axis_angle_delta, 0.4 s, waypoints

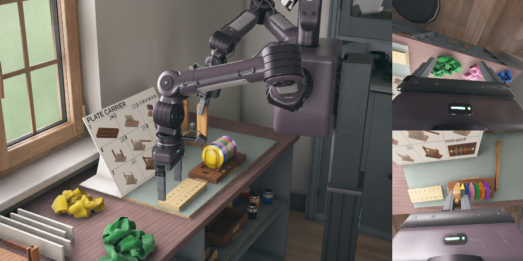R 448 -143 272, 25 -5 -97, -21 -98 0, 13. L 331 507 285, 0 0 -100, 0 100 0, 110. Base. Camera -159 1765 973, 29 -88 -36, -95 -32 0

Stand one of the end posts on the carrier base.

right position: -2.6 3.9 -6.5; rotation: 0.08 0.31 0.95 0.7; gripper: 0.7
left position: 0.1 -0.1 0.0; rotation: 0.60 -0.75 -0.27 0.1
base: 0.0 0.0 0.0
